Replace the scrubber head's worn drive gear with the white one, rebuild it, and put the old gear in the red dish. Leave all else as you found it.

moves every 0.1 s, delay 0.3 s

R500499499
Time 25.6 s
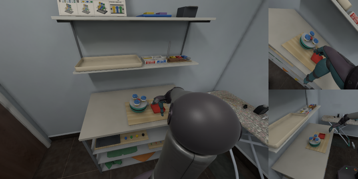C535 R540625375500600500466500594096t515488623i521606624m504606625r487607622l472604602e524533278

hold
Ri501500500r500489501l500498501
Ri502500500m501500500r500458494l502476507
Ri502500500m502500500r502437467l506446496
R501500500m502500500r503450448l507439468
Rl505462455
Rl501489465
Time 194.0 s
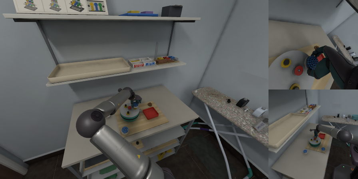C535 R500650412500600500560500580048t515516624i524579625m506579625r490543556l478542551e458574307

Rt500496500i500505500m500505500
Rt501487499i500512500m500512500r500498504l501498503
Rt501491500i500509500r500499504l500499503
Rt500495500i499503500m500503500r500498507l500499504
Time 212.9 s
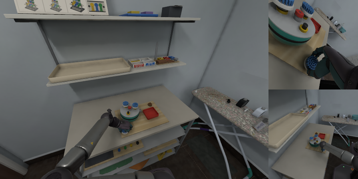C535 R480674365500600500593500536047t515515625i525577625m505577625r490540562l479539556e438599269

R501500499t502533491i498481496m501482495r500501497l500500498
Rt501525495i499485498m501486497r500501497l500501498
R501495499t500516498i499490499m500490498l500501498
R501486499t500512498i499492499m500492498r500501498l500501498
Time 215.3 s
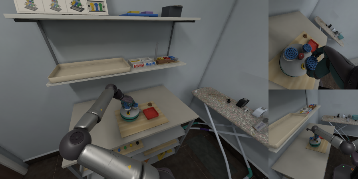C535 R485640396500600500593500536047t516513624i524576626m506575625r490543557l478541552e446587295

Rt503535491i498481496m500483495r500501499
Rt502527494i498485497m501487496
Rt501518497i499489498m501491498
Rt500514499i499492499m500493499
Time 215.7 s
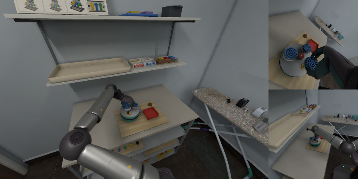C535 R485640396500600500593500536046t516514624i524576626m506575625r490543556l478542551e446587295

R502501499t500511499i499493499m500495499
R503507499499500504500t501518498i499491499m500492498
R504515499498500506500t502528494i498487497m500488496r500499501l501499501
R505522499498500506500t503541488i498480495m499482493
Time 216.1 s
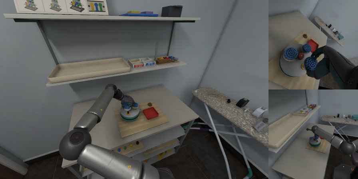C535 R485640396500600500593500536048t516512625i524576626m506575626r490544556l478542551e446587295

R504525499499500504500t504547484i497477494m499479492
R503524499m499479492
R501520499t503544486i498477494
R501514499t503539489i499479495m500481494r499501499
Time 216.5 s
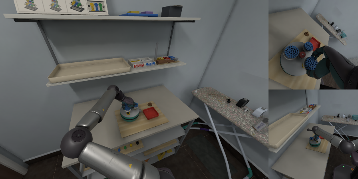C535 R486647395494600498593506536046t516514625i523575625m506574625r490543557l478541551e446586297

Rt502532492i499483496m500485495l500501499
R501502500t501525495i498487498m500488497
Rt501519497i498490498m500491498r500500499
Rt501515498i499492499m500493498
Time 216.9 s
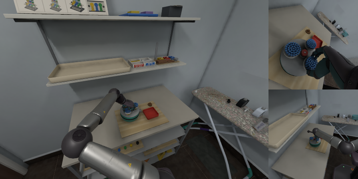C535 R486651395494600498593506536046t516514625i524575626m506574625r490543556l478541551e446588297

Rt501516498
Rt502525496i499488498m500489497r500500501l500500501
Rt503537491i498482496m500483495
R501504499t505550482i498475493m500477491
R501509499t505549482
R501513499t505547484m499478492
R500517500t504544486i497478494m499479493r500500499
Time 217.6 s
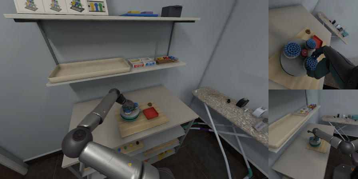C535 R486651396494600498593507536046t515514624i524575625m506574625r490543556l478542551e446588298

R500518500t503538489i497481495m499482494l501500499
Rt503531493i498485497m500485496
R499517499t502527495i499488498m500488497
R499517499t502526496
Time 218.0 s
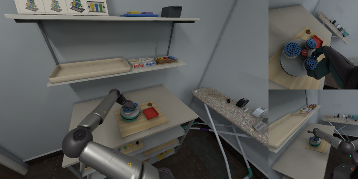C534 R486652397493600499593507536046t514513624i524574625m506574625r490543556l478542551e446588299

Rt503532494i498486497m499487496
Rt504539491i498483496m499483495
Rt505548485i497478494m499479493
Rt506553481i497475493m500477491
R499515498m500476491
R499508498
R499500499t506550483i498477494m499478492
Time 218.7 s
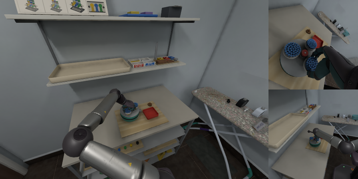C534 R486652397493600499593507536046t514512624i523573625m506573624r490543556l478542550e446588299

R499493499t505544487i498479495m499480494
R499488499t504537491i498483496m499483495e499500497
R500488499t503529494i498486497m500486496
Rt503521497i499489498m500489497
Rt502517498i499491499m500492498
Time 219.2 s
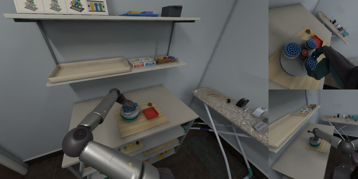C535 R486650395494600498593507536046t514514624i524575625m506574625r490543556l478542550e446587298

Rt502515499i499492499
Rt502519497i499489498m500490497
Rt502527495i498484497m500486496l500500501
Rt504539489i498479495m500480493
Rt504542487i498477494m500478492
hold
Rt504539489i497478495m499480493
R501500500t503533492i497482496m499483495
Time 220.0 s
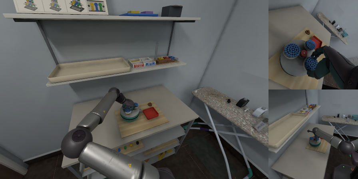C535 R486649395494600498593506536046t514514624i524575626m506574625r490543556l478542551e446588297

R501505500t502527495i498485497m499486496
R501507499t501514498i499492499m500493498
R501507499t500501500i501500500m501500500
Rt500498500i500502500m501502500
